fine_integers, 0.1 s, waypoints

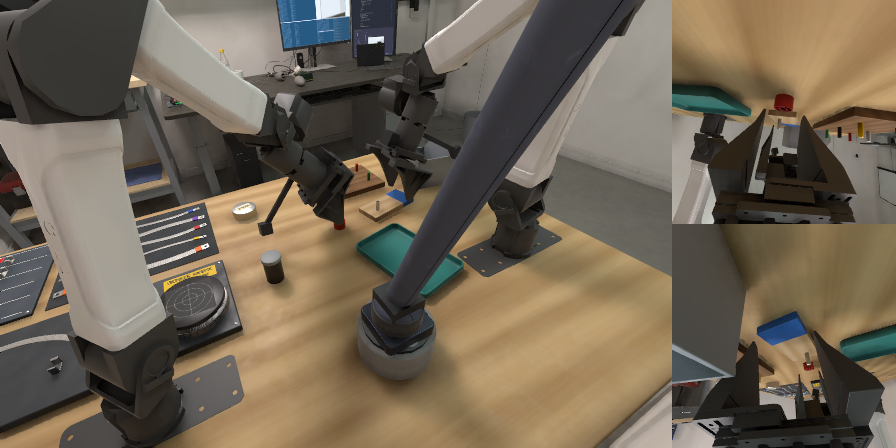R 299 -229 30, 2 42 -91, -100 8 1, 73. L 282 -50 33, -6 -69 -72, 100 -10 2, 46. Camera -192 159 385, 74 -33 -59, -45 -89 -6
29870,-22903,2971,-18934,20580,4311,7316,28208,-4980,3338,18689,16876,-7363,4605

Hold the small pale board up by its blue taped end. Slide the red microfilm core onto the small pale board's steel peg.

29870,-22903,1984,-18874,20571,4230,7314,28174,-5247,2403,18613,16894,-7437,4608
